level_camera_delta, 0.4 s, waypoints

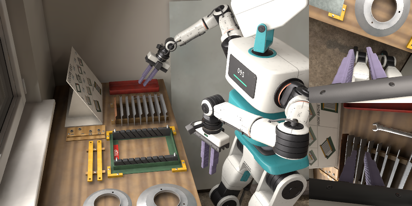R -71 998 1857, -57 82 -6, 81 58 11, 20. L 185 916 1067, 0 100 1, -57 0 82, 31. Base. Camera 1135, 0 52 85, 100 1 0

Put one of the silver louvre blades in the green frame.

R630537475500500499500 L500500500 B500500500
